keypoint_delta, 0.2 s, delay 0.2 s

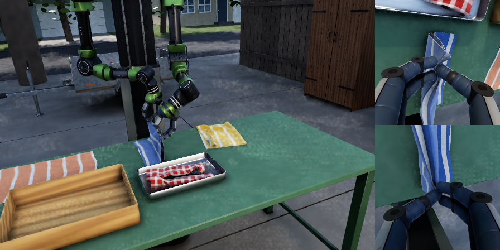R -229 538 1392, -29 94 -17, -87 -33 -36, 0, tips 0 -4 143, 12 7 145, -12 8 145. L -140 537 1178, -31 94 -11, -87 -33 -36, 0, tips 0 6 142, 12 -8 145, -12 -7 145. Base. Camera 673, -2 39 92, 100 5 0

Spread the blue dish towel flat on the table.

R554548528481492481483488482t500509496i500492497m500492497 L557549522477488494475492494t500492497i500508497m500507497 B500500500
